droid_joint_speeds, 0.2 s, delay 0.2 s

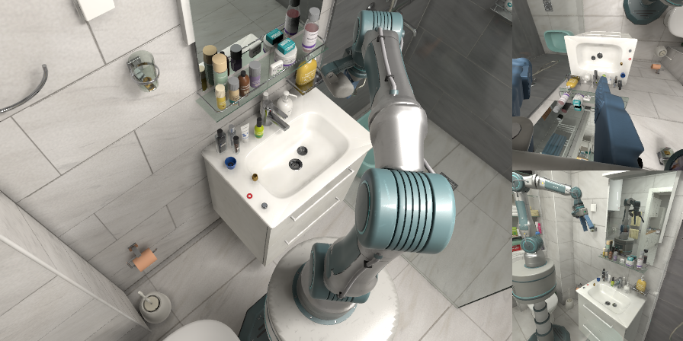R joints 46 -9 111 0 63 -31, 319 -300 1512, 18 -19 -96, 27 95 -14, 90. Torso joints 457. Camera -13 304 2272, 35 -33 -88, -65 -76 2

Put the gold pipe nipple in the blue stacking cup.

[-0.23, 0.10, 0.61, -0.02, -1.09, 0.68, 0.00, 0.000]
